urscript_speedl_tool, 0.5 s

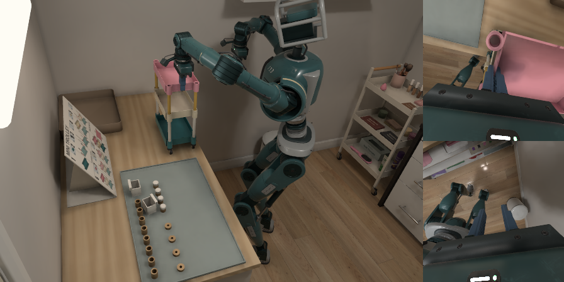R 181 752 1592, -1 100 0, -25 0 97, 34. L -80 698 1265, -1 100 2, -35 -2 94, 3. Base. Camera 1049, 4 61 79, 100 -7 0

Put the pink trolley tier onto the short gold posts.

speedl(in_tool([0.000, 0.000, 0.000, 0.00, 0.00, 0.00]), a=5) # right
rq_move(176) # right
speedl(in_tool([-0.001, 0.000, 0.024, 0.00, 0.00, 0.00]), a=5) # left
rq_move(255) # left
set_base([0.000, 0.000, 0.000])
